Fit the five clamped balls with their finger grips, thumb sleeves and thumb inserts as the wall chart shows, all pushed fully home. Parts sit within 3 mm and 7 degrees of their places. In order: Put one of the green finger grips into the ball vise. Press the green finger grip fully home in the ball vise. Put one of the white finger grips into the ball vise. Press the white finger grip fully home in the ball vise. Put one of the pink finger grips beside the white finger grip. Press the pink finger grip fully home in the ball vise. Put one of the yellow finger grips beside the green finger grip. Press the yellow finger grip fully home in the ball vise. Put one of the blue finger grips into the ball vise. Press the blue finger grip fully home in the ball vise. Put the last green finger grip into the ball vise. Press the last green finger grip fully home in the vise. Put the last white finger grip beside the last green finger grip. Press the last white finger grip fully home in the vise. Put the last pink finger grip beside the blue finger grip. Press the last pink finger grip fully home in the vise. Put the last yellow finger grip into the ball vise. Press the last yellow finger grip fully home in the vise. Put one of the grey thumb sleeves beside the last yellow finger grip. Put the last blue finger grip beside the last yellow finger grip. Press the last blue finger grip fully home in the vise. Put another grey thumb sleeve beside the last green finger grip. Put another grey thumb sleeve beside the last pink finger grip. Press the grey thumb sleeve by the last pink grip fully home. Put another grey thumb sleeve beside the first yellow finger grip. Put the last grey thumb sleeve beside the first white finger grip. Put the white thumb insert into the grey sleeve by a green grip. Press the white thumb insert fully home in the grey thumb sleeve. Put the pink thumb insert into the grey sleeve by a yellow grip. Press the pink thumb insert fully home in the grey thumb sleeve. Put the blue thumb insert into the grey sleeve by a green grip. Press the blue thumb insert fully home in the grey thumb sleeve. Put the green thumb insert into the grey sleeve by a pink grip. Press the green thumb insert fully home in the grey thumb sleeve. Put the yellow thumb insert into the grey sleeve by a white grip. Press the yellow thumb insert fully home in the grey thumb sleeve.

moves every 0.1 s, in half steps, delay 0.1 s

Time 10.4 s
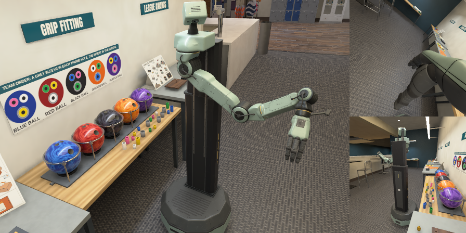C529 R633685489500600500447500415115t519487648i527625649m505626650r484626645e585669562

B500500494
B499500486
B500500477
R495500496 B500500469
B500500461
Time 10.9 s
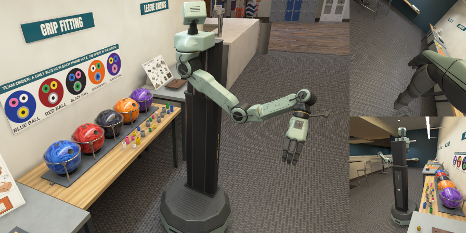C529 R628685484500600500443500418115t519487648i527625649m505626650r484626645e582669559

B500500454
R499498502 B500500449
R497500501 B500500444
R496500498 B500500440
B500500437
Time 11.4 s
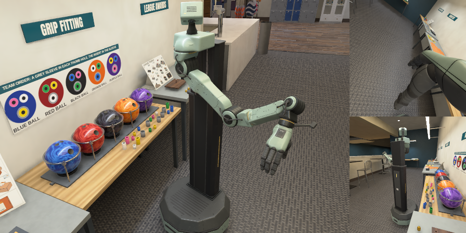C529 R599685468500600500429500429115t519487648i527625649m505626650r484626645e568669549

B500500436
B500500436
B500500438
B500500440
B500500443
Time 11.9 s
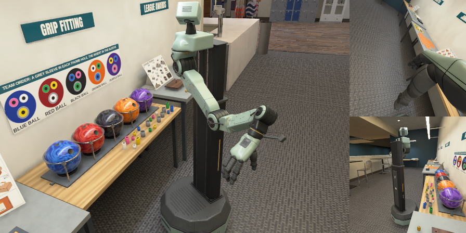C529 R556685454500600500414500449115t519487648i527625649m505626650r484626645e547669541

B500500448
B500500454
R502500501 B500500460
B500500467
R502500501 B500500475
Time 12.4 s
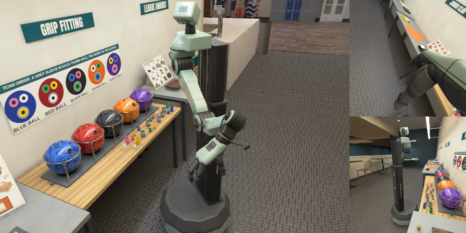C529 R522685451500600500406500466115t519487648i527625649m505626650r484626645e529669538

B500500484
R504500500 B500500492
hold
R502498501
hold
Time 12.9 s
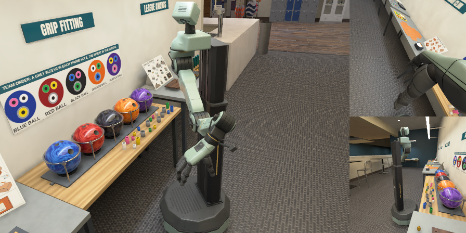C529 R512685452500600500404500472115t519487648i527625649m505626650r484626645e524669538

hold
R482506516497500503500
R462516535492500503500
R444530554489502504500
R434540566489504506500
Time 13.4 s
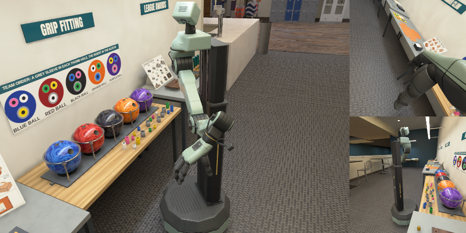C529 R507687456498600496404497472115t519487648i527625649m505626650r484626645e521679545

R432548570491504505500
R435550569491504505500
R435550569493506506500
R434548571493506506500
R435546574494506504500
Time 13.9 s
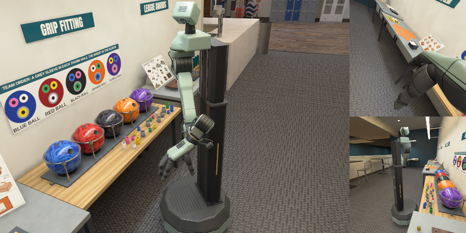C529 R490699474494599487403491476115t519487648i527625649m505626650r484626645e513697561

R435546574495508502500
R437544574495508502500
R438540577497510503500
R440536578499510502500
R441536581500510500500
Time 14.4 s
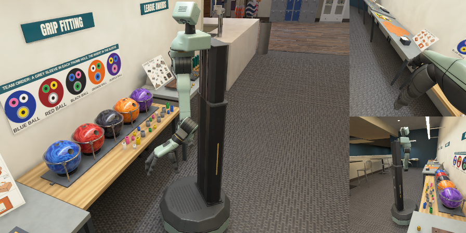C529 R472712494491598481402488483115t519487648i527625649m505626650r484626645e506711584

R442534583501512498500
R443532581501512498500
R444530584501512498500
R445528587503514497500
R446524588503514497500
